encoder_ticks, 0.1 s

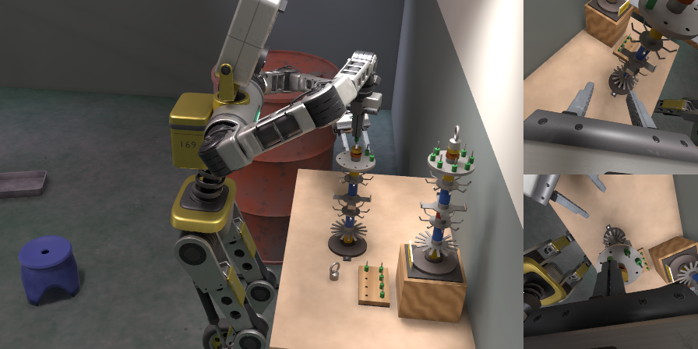R joints 122 6 -99 83 -58 89 -1, 395 42 375, 0 0 -100, 97 -25 0, 2. L joints 39 68 -38 125 -86 58 -23, 406 158 248, 29 -67 -68, -92 -39 0, 56. Torso joints 426. Base. Camera 339 -1601 1205, -11 85 -52, 99 14 1
3439,2113,926,2995,1394,3064,2042,2,2495,2817,1615,3468,1072,2713,1791,56,426,0,0,2048

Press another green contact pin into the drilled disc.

3423,2118,915,3016,1378,3042,2051,0,2495,2817,1615,3468,1072,2712,1791,56,426,0,0,2048
